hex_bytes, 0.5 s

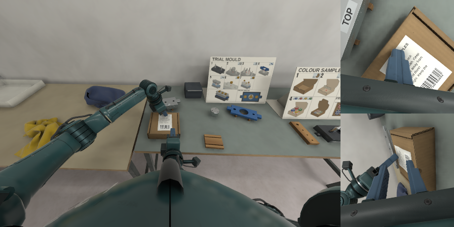R 11 433 289, 1 34 94, -1 94 -34, 31. L -29 471 454, 32 94 15, 42 1 -91, 0. Base. Head 0 46. Camera 536, 0 72 70, 100 0 0

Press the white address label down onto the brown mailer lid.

AA16A86B47FC803809A378007FF800800800800FFF800800800800800
